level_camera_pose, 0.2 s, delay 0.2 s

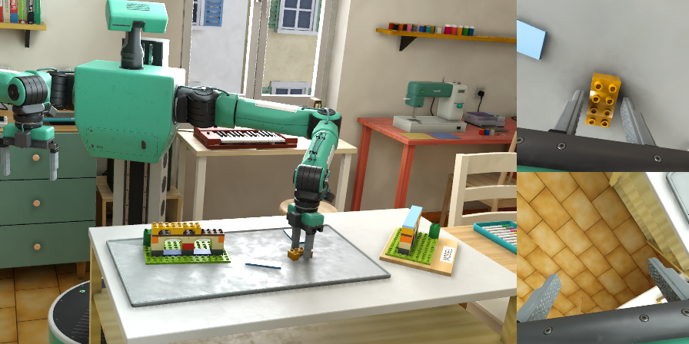R -528 514 1492, 0 100 0, 100 -1 -9, 110. L 184 704 1587, 0 100 0, 52 0 -85, 46. Base. Camera 1514, 3 29 96, 100 -9 0
R368629623500600500600499491110 L546676647500600500552500415046 B500500500

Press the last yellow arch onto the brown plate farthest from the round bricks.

L546677647500600499552499415046
